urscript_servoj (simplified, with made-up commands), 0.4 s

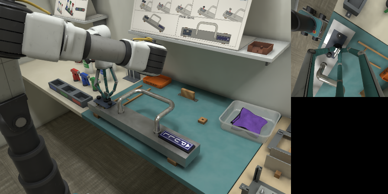R joints 64 20 -88 112 68 -93 94, 433 50 109, -5 -1 -100, 100 -5 -5, 11, tips 0 -22 201, 7 4 200, -5 4 199. Torso joints 453. Base. Camera -146 -763 672, 61 59 -52, 66 -75 -8
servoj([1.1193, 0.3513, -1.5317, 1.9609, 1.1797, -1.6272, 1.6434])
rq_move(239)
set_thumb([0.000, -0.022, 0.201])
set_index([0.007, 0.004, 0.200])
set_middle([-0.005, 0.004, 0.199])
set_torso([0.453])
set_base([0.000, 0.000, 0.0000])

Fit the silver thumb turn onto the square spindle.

servoj([1.1128, 0.3481, -1.5310, 1.9615, 1.1762, -1.6198, 1.6460])
rq_move(255)
set_thumb([0.000, -0.007, 0.197])
set_index([0.000, -0.007, 0.195])
set_middle([0.002, -0.004, 0.196])
set_base([0.000, 0.000, -0.0003])
